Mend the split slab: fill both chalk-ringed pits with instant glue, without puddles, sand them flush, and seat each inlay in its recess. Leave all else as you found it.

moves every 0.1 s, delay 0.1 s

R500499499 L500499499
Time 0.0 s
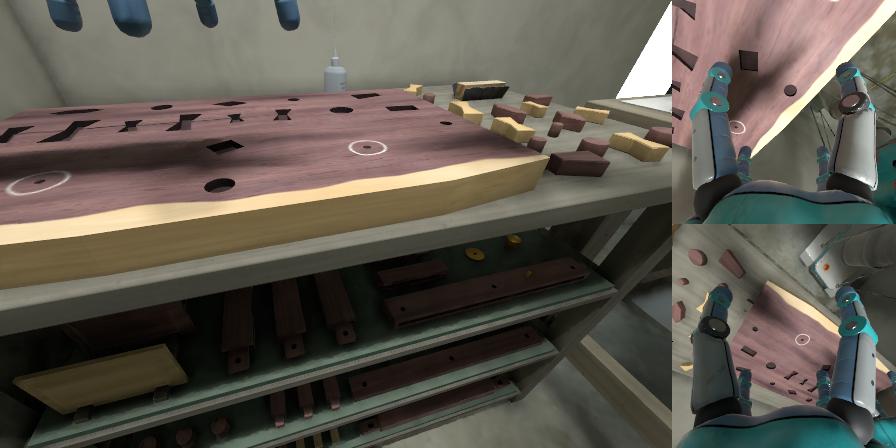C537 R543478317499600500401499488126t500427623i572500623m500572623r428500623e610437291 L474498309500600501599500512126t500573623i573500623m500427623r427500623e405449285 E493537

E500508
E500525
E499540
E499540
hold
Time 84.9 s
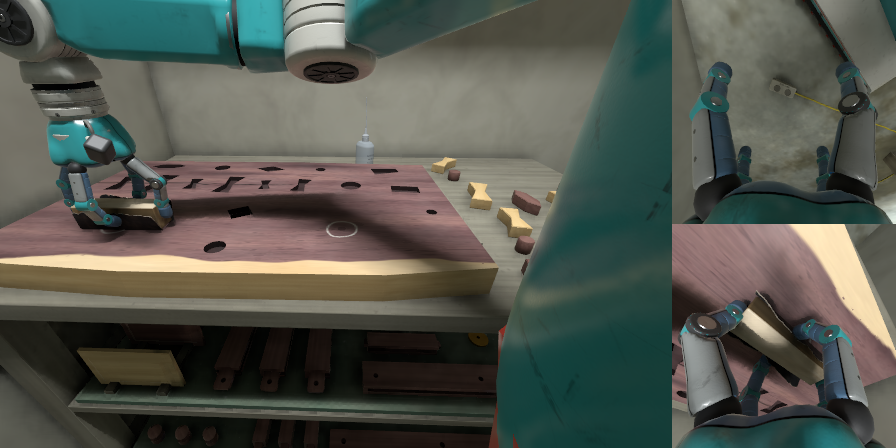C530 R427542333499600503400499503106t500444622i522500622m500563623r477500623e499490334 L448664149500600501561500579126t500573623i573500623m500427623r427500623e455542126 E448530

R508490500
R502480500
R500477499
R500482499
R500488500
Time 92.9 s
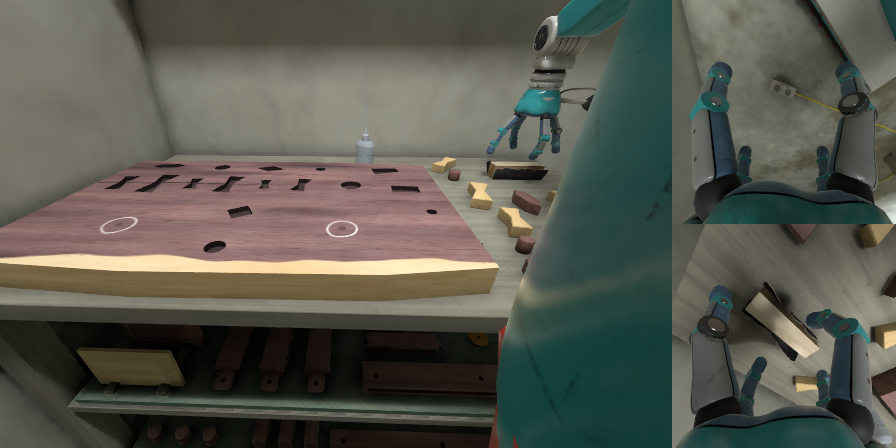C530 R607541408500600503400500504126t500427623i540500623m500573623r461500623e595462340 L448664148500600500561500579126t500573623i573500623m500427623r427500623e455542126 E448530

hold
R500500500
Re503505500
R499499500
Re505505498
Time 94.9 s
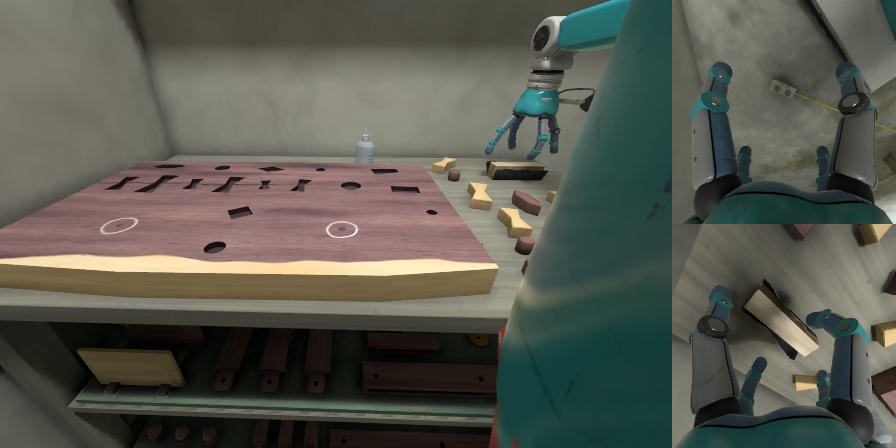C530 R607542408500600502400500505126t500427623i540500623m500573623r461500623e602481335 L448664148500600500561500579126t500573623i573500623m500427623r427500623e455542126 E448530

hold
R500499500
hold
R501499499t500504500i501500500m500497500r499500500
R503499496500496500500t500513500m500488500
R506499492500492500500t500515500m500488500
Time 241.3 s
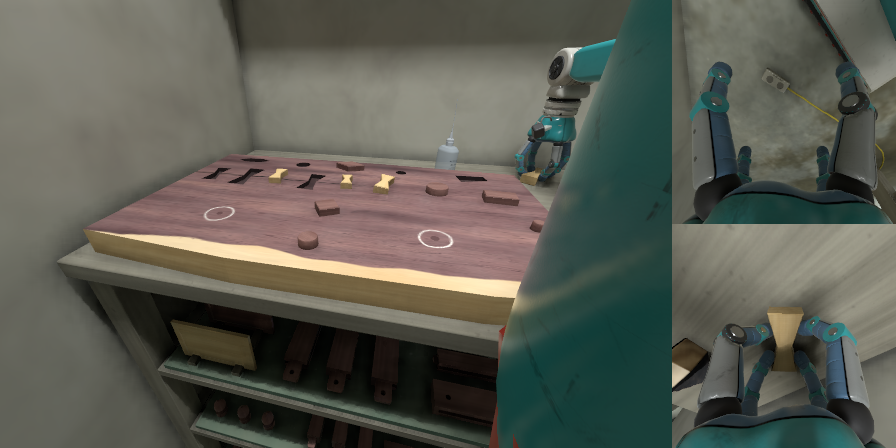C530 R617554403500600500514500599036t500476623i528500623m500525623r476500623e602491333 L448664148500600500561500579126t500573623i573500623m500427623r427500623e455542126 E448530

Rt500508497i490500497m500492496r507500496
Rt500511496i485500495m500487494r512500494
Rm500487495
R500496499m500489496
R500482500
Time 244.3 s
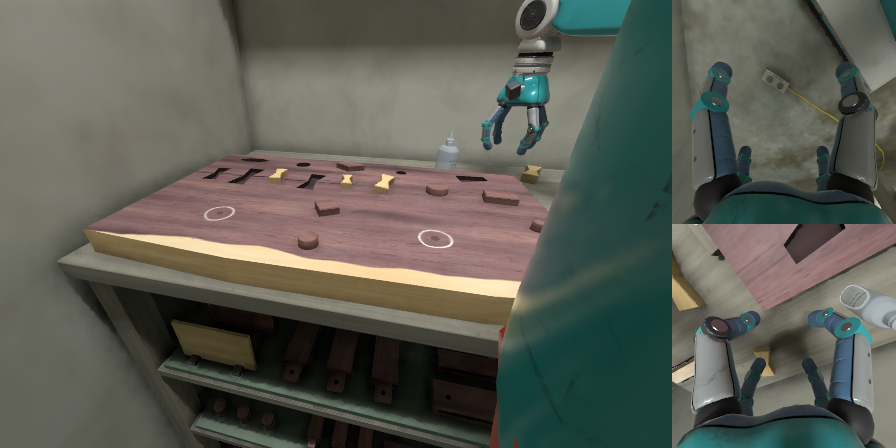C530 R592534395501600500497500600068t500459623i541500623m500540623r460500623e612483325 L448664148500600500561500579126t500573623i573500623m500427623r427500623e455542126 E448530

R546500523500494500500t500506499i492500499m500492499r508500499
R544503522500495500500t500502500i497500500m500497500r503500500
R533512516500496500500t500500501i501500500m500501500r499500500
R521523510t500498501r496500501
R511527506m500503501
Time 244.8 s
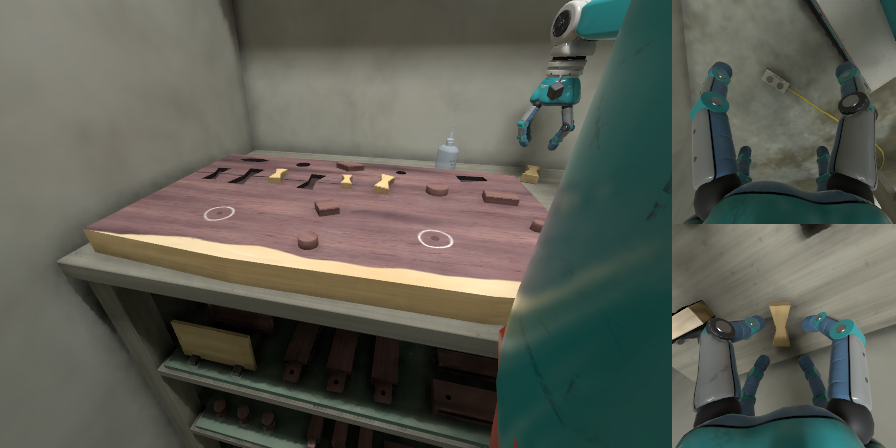C530 R614537405499600500488500599057t500464623i535500622m500535622r466500623e603482334 L448664148500600500561500579126t500573623i573500623m500427623r427500623e455542126 E448530

R504525502
R501516500
hold
hold
hold
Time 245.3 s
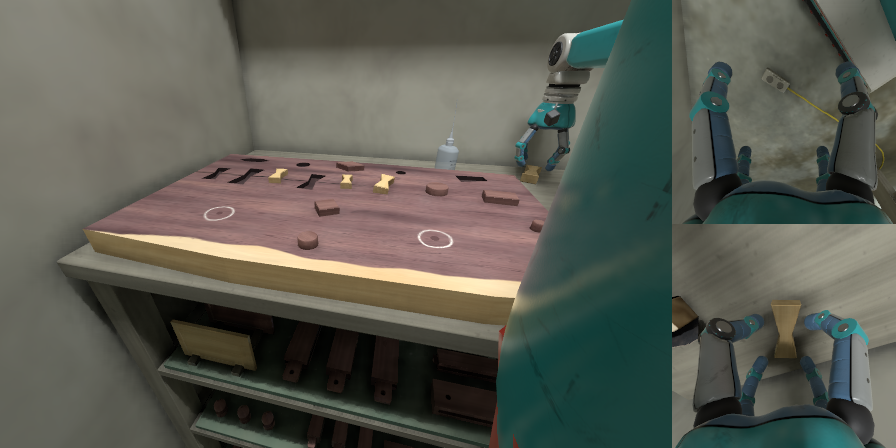C530 R617548407500600500487500599061t500463623i537500623m500538623r463500623e597487338 L448664148500600500561500579126t500573623i573500623m500427623r427500623e455542126 E448530

R500499500
hold
hold
R499505501t500506500i496500501m500495500r505500500
R498512501500499500500
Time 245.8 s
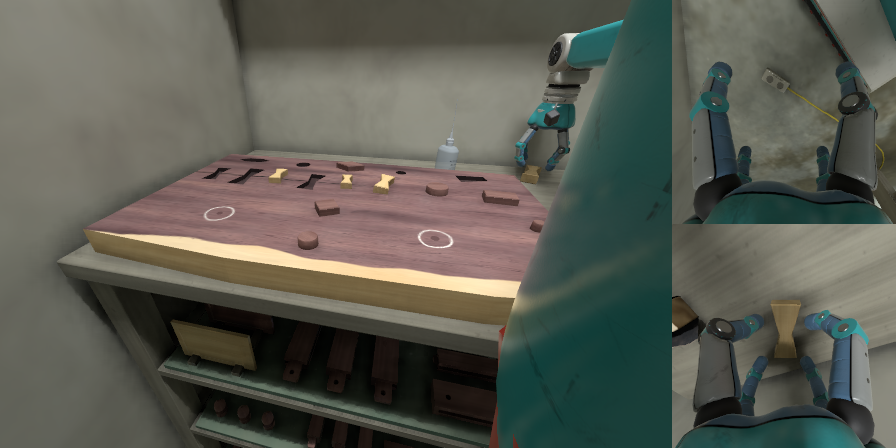C530 R617548407500600500487500599061t500463623i537500623m500538623r463500623e597487338 L448664148500600500561500579126t500573623i573500623m500427623r427500623e455542126 E448530

R498514501t500506500i496500501m500495500r505500500
R500511500t500506500i495500500m500494500r505500500
R500505500t500506500i494500500m500495500r505500500
R500501500t500506500i494500500m500495500r505500500
Rt500506500i494500500m500494500r505500500
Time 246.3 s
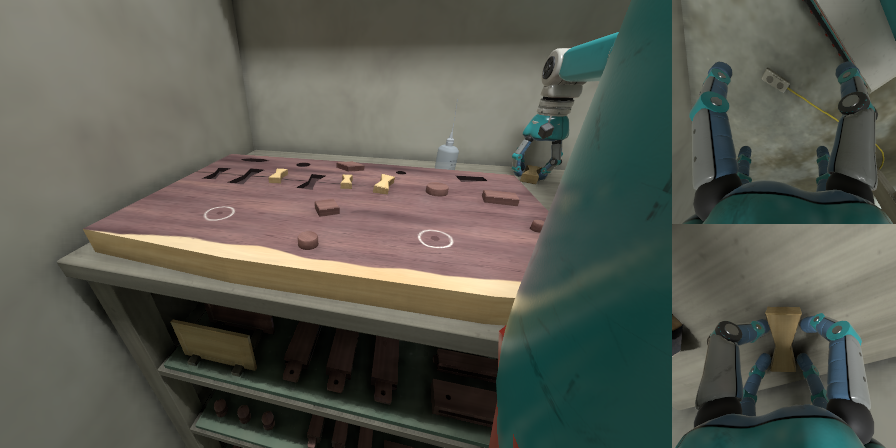C530 R616554407500600500487500599045t500472623i532500624m500531623r470500623e594490339 L448664148500600500561500579126t500573623i573500623m500427623r427500623e455542126 E448530

Rt500506500i494500500m500495500r505500500
Rt500506500i494500500m500494500r505500500
Rt500500499i499500500m500494500r505500500
Ri500500499m500497500r505500500
Rt500505498i494500498m500497499r503500499
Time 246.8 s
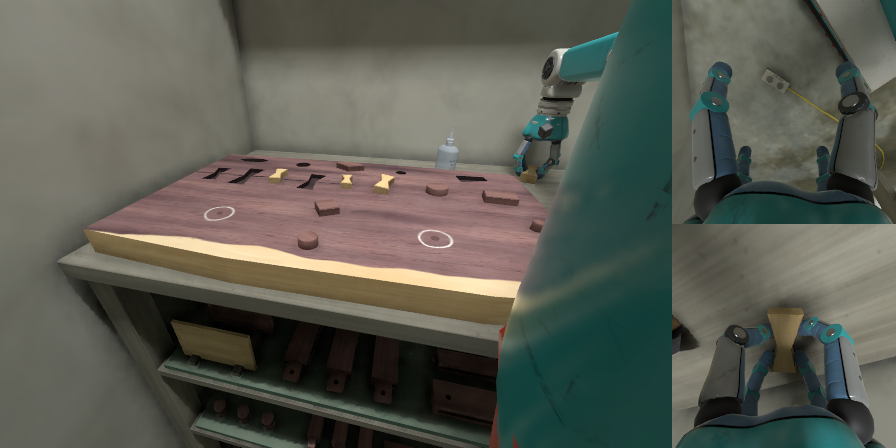C530 R616554407500600500487500599034t500477624i527500624m500524624r476500624e594490339 L448664148500600500561500579126t500573623i573500623m500427623r427500623e455542126 E448530

Rt500509497i488500496m500493497r507500497
Rt500512497i484500495m500488495r511500495
Rt500509497i487500496m500490496r509500496
hold
R500496500
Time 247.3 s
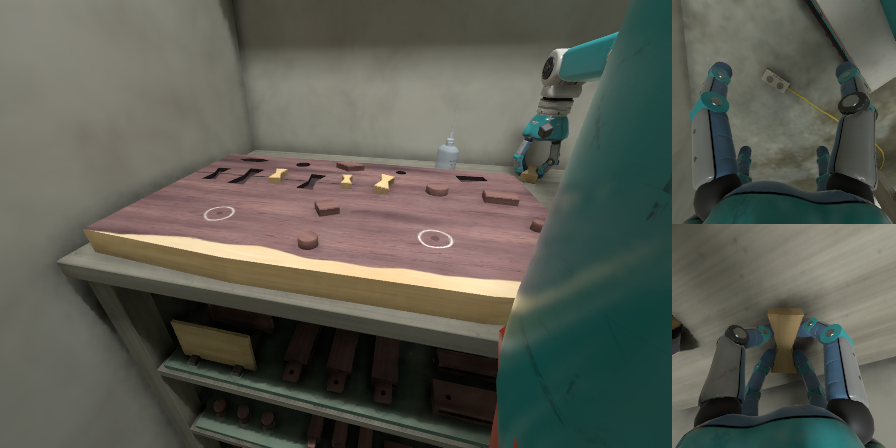C530 R616554407500600500487500599030t500479623i525500624m500522623r478500622e594490339 L448664148500600500561500579126t500573623i573500623m500427623r427500623e455542126 E448530

R500484500i487500495m500490496
R499469499
R493460495m501490496
R484458491m501490496
R471471483500498500500t500509497i486499495m501489496r509499497
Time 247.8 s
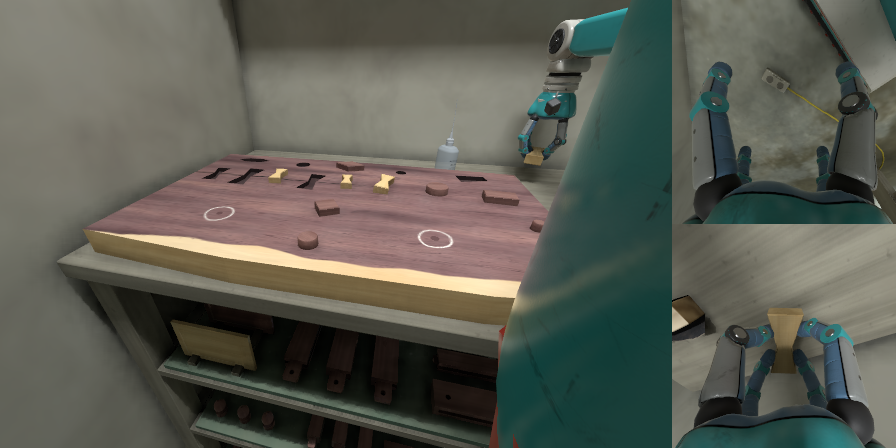C530 R614541406500600500486500599030t500479623i525500624m500522623r479500622e600485336 L448664148500600500561500579126t500573623i573500623m500427623r427500623e455542126 E448530

R460486476500496500500t500510496i485499494m501488495r510499496
R456496473500496500500t500511496i484499494m501488495r511499496e521500479
R455499473500496501500i485499494m501488495r510499496e514501486
R454500474499496501500i485499494m501488495r510499496
R454500474499496501500
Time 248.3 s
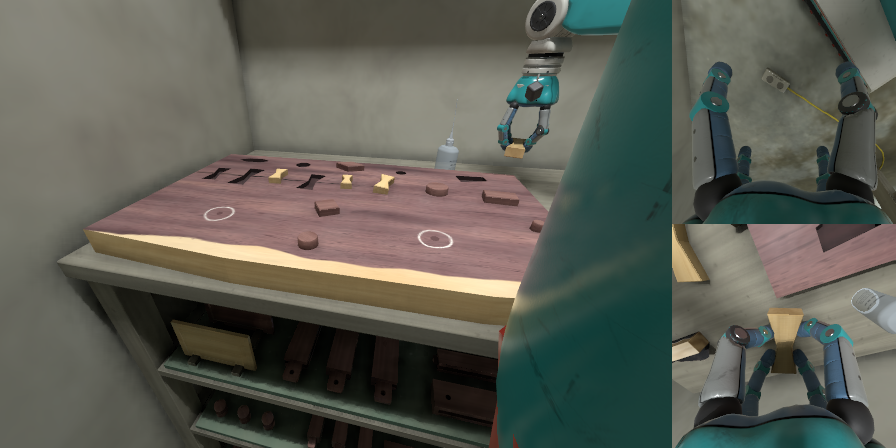C530 R592535393501600500480500598029t500479624i525500623m500522623r479500622e613482324 L448664149500600500561500579126t500573623i573500623m500427623r427500623e455542126 E448530

R454500475500496501500i485499494m501488495r510499496
R454500477500496501500i485499494m501488495r510499496
R452499480500496501500i485499494m501488495r510499496
R451499482500496500500i485499494m502488495r510499496
R451499484500496500500i485499494m502488495r510499496
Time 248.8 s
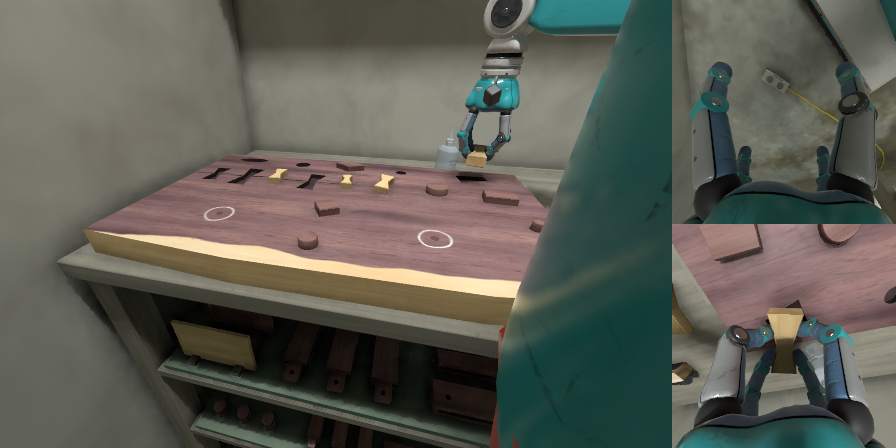C530 R566535380501600501473500596029t500479624i525500623m500522623r479500622e613484324 L448664149500600500561500579126t500573623i573500623m500427623r427500623e455542126 E448530

R451499487499496501500i485499494m502488495r510499496
R450499490499496501500i485499494m502488495r510499496e477490523
R449499492500496501500t500511495i485499494m502488495r510499496e473493524
R449499495500496501500i485499494m502488495r510499496
R449499498500496501500i485499494m502488495r510499496
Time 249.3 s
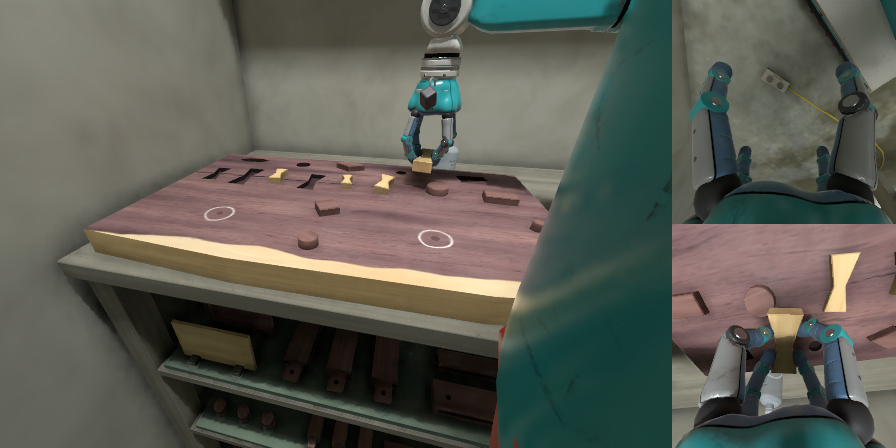C530 R538535374501600500465500594029t500479624i525500623m500522623r479500622e602481335 L448665148500600500561500579126t500573623i573500623m500427623r427500623e455542126 E448530

R449499500500497501500i485499494m502488495r510499496
R448498502500497501500i485498494m502488495r510498496
R447498503501496500500i485498494m502488495r510498496
R447499503501496500500i485498494m502488495r510498496
R448499502500496501500i485498494m502488495r510498496
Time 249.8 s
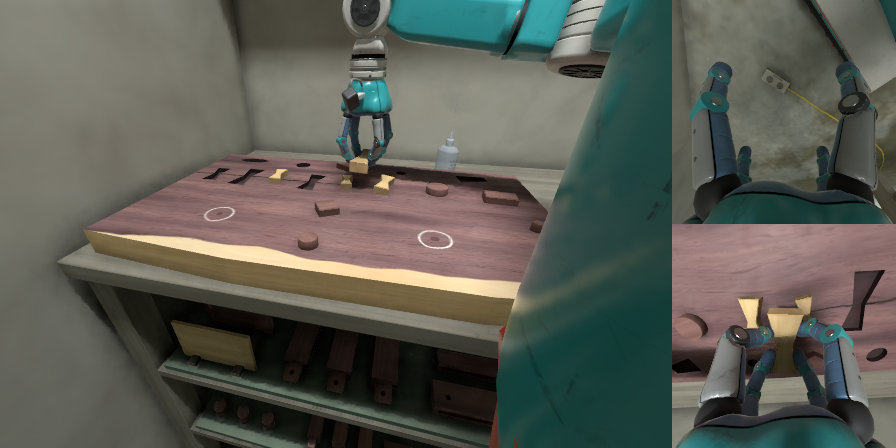C530 R509535374501600500459500591029t500479623i525500623m500522623r479500622e579490347 L449665148500600500561500579126t500573623i573500623m500427623r427500623e455542126 E448530

R450499502500496501500i485498494m502488495r509498496
R459502502501497500500i485498494m502488495r509498496
R470505502501498500500i485498494m502488495r509498496
R484504501i485498494m503488495r509498496
Ri485498494m503488495r509498496
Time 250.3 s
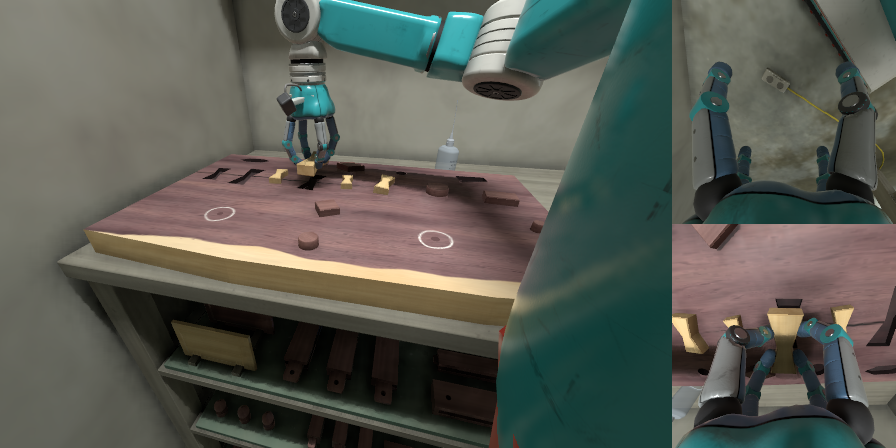C530 R487537375501600500454500589029t500479623i525500623m500522623r479500622e555496351 L449665148500600500561500579126t500573623i573500623m500427623r427500623e456542126 E448530

Ri485498494m503488495r509498496
Ri484498494m503488495r509498497
Ri484498494m503488495r509498497
Ri484498494m503488495r509498497
Ri485498494m503488495r509498496
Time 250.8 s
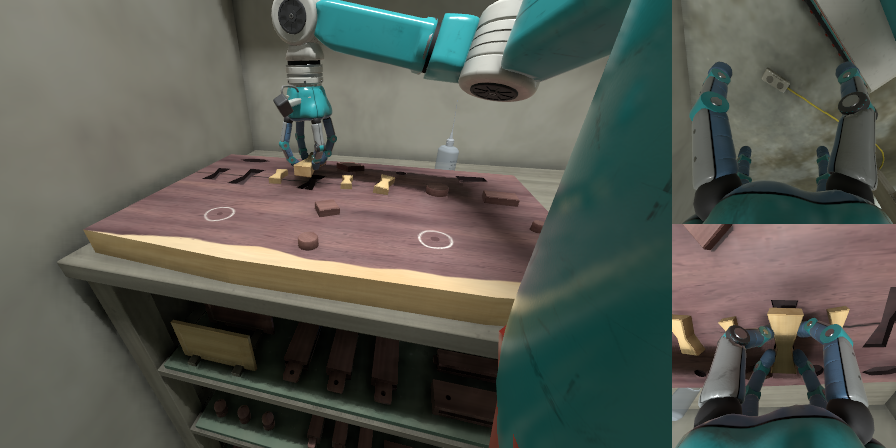C530 R487537376501600500454500589029t500479623i525500623m500522623r479500623e554496351 L449665148500600500561500579126t500573623i573500623m500427623r427500623e455542126 E448530

Ri485498494m503488495r509498496
R500500499i485498494m503489495r509498496
R500506498498499501500i484498494m503489495r509498497
R500512498496499501500i484498494m503489495r509498497
R500513498497499500500i484498493m503489495r508498496
R500511499i484498493m503489495r509498496
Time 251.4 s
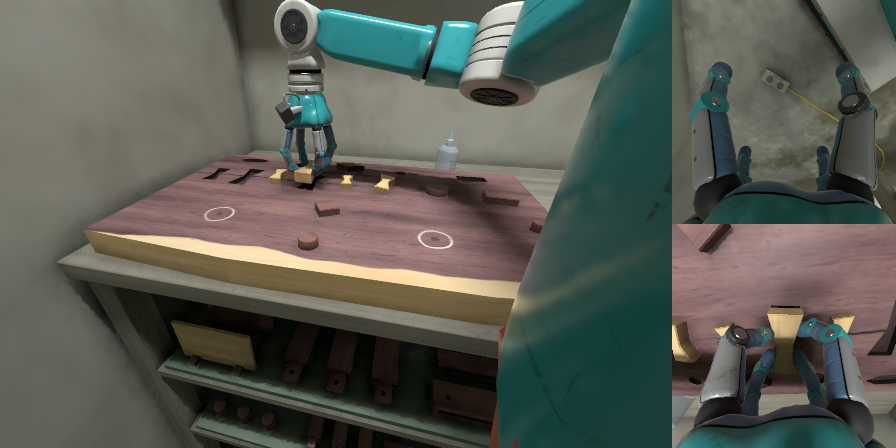C530 R487541375500600497453503588029t500479624i525500623m500522623r479500623e554497350 L448665148500600500561500579126t500573623i573500623m500427623r427500623e455542126 E448530

R501507502i484498494m503489496r509498497
R502505504i485498494m503489496r508498497
R501505502i485498494m503489496r508498497
R500505499i485498494m503489496r508498497
Ri485498494m503489496r508498497
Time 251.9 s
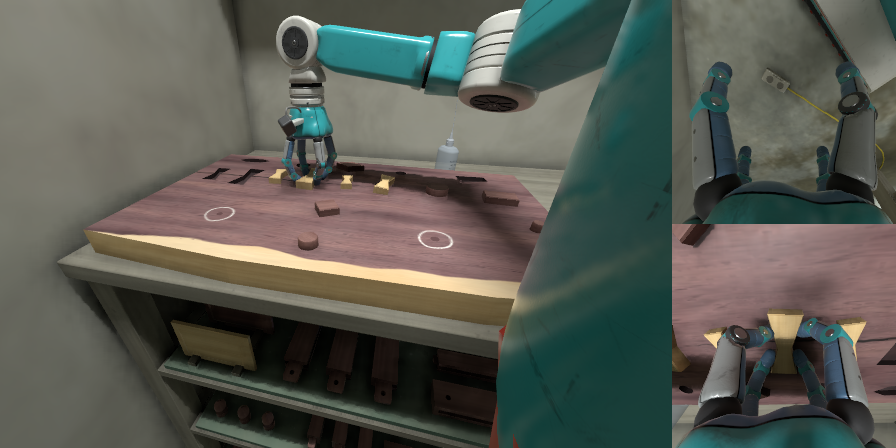C530 R487545376500600496453503588029t500479623i525500623m500522623r479500622e554499350 L449665148500600500561500579126t500573623i573500623m500427623r427500623e455542126 E448530

Ri485498494m503489496r509498497
Ri485498494m503489496r508498497
Ri485498494m503489496r508498497
Rt500508497i488498496m503492497r506498498
R500502499t500503499i496499499m501497499r502499499
Rt500499500i501500500m500501500r499500500
Rt500498500i502500500m500502500r498500500
R500501500t500497500i504500500m500504500r497500500
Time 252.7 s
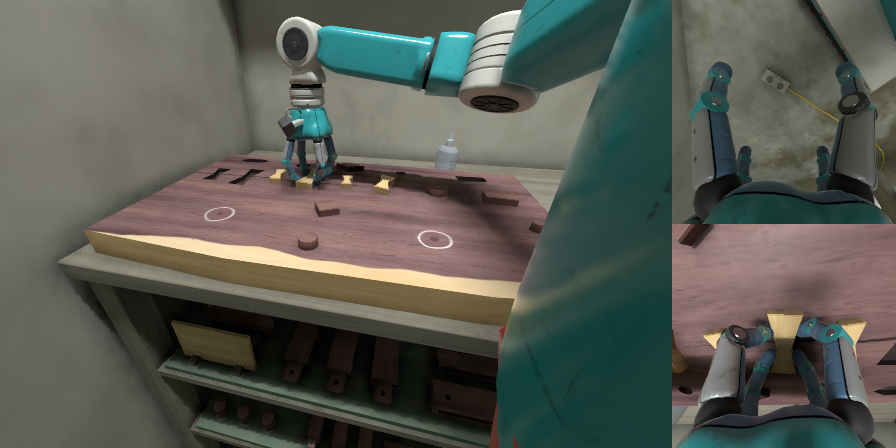C530 R487546376500600497453503588030t500478624i525500623m500522623r477500623e554500350 L448665149500600501561500579126t500573623i573500623m500427623r427500623e455542126 E448530

Rt500496500i505500500m500505500r496500500
R501498499t500486499i513500500m500514500r486500500
R507487498t500481499i519500500m500520501r481500500
R517477497500501500500t500485499m500518500r484500500
R533481494500502500500t500495500i506500500m500507500r494500500
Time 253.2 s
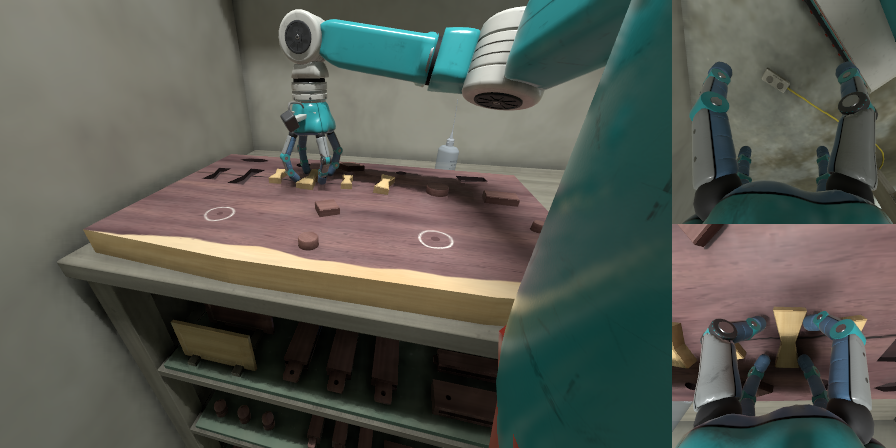C530 R489542375500600497453503588061t500462623i539500623m500537623r463500623e555499350 L449665148500600500561500579126t500573623i573500623m500427623r427500623e456542126 E448530

R547491492500503500500t500501500i497500500m500499500
R554497491500503500500r502500500
R555498491500503500500
R554499491500503500500t500501500
R554499491500503500500
